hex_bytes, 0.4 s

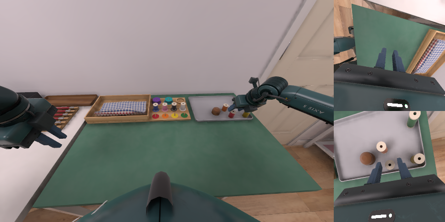R 352 373 437, -2 87 50, 100 -1 5, 42. L -324 284 190, -1 99 15, -4 -15 99, 18. Base. Camera 436, 0 66 75, 100 0 0

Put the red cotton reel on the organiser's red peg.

76A7FA90A8008008009F1800800800800800800D59800800800
